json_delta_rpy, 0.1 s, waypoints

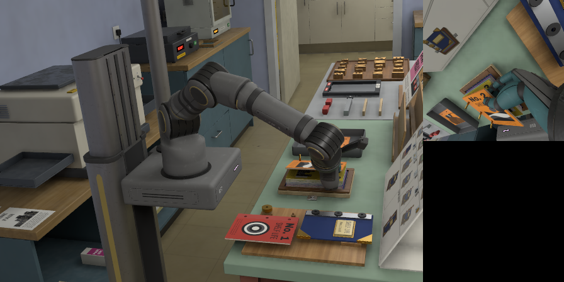R 496 -98 65, -4 98 -17, -7 -18 -98, 9, tips 13 27 104, 18 49 105, 4 49 104. Base. Camera 635 -1274 588, -34 88 -34, 94 32 -10

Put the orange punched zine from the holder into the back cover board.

{"arm": {"position": {"x": 0.1, "y": -8.2, "z": -1.3}, "rotation": {"roll": 0.7, "pitch": -0.1, "yaw": 0.0}, "grip": 0.14, "thumb": {"thumb_x": 0.1, "thumb_y": -0.2, "thumb_z": 0.0}, "index": {"index_x": 0.0, "index_y": -0.4, "index_z": 0.0}, "middle": {"middle_x": -0.1, "middle_y": 4.7, "middle_z": 1.5}}, "base": {"forward": 0.1, "left": 0.3, "turn_left": -0.1}}
